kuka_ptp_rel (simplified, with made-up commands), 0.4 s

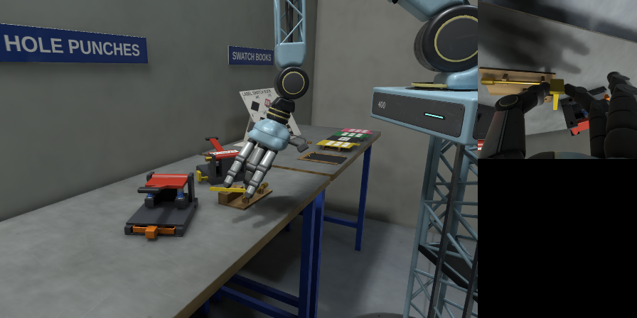R joints 23 38 6 146 -14 -23 -67, 496 -91 83, 35 5 -93, 43 88 21, 21, tips 0 -24 175, 30 100 175, 0 20 177, -30 100 175. Torso joints 615. Base. Camera 589 745 378, -6 -96 -26, -100 7 -1

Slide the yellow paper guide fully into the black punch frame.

PTP_REL {A1 -9.11, A2 4.77, A3 -2.37, A4 -1.94, A5 11.47, A6 -3.10, A7 -20.87}
GRIP(6.2)
SET_torso({t1 -1.1})
